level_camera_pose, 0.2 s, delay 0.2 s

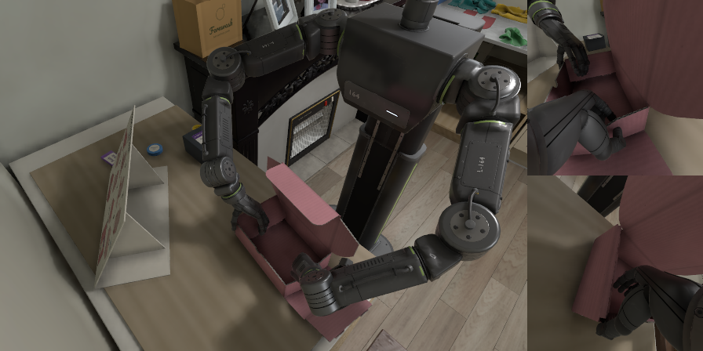R -31 756 501, -13 93 -34, 98 18 10, 61, tips 11 2 104, 17 76 105, 4 76 105, -11 74 102, -23 76 91. L 151 777 391, 46 84 28, 66 -10 -75, 0, tips 14 -28 90, 17 -40 89, 5 -38 50, -9 -36 47, -18 -35 42. Base. Camera 824, 1 73 68, 100 -2 0
R492689375487593466598518510061t500500500i500500500m500500500r500500500l500500500 L538694348546584528566490425000t500500500i500500500m500500500r500500500l500500500 B500500500

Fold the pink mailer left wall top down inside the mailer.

R489689375482595473598515490062t501500500i501501501m500501500r500503500l500503499 L538696348547584529566489425001t502481490i503513491m500501502r500501501
